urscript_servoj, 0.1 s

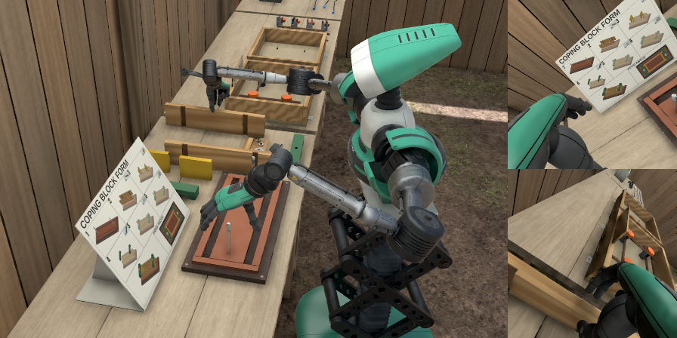R joints 71 53 -51 66 31 -111 101, 538 -543 111, -1 -1 -100, -28 -96 1, 40, tips 15 19 124, 24 74 125, 6 74 125, -10 40 66, -22 39 60. L joints 123 82 -93 103 94 -74 8, 497 373 282, 0 0 -100, -97 25 0, 96, tips 15 12 123, 21 -106 124, 4 -106 125, -13 -107 122, -28 -104 102. Torso joints 248. Base. Camera 526 1413 1148, -6 -82 -56, -100 6 3
servoj([1.2468, 0.9241, -0.8844, 1.1435, 0.5445, -1.9406, 1.7712]) # right
rq_move(149) # right
set_thumb([0.015, 0.019, 0.124]) # right
set_index([0.024, 0.074, 0.125]) # right
set_middle([0.006, 0.074, 0.125]) # right
set_ring([-0.010, 0.040, 0.066]) # right
set_little([-0.022, 0.039, 0.060]) # right
servoj([2.1395, 1.4337, -1.6218, 1.8060, 1.6403, -1.2986, 0.1409]) # left
rq_move(0) # left
set_thumb([0.015, 0.012, 0.123]) # left
set_index([0.021, -0.106, 0.124]) # left
set_middle([0.004, -0.106, 0.125]) # left
set_ring([-0.013, -0.107, 0.122]) # left
set_little([-0.028, -0.104, 0.102]) # left
set_torso([0.248])
set_base([0.000, 0.000, 0.0000])

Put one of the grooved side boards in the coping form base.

servoj([1.1921, 0.9168, -0.8799, 1.1362, 0.5441, -1.8959, 1.8027]) # right
rq_move(150) # right
set_ring([-0.010, 0.039, 0.066]) # right
set_little([-0.021, 0.039, 0.060]) # right
set_base([0.000, 0.000, 0.0002])
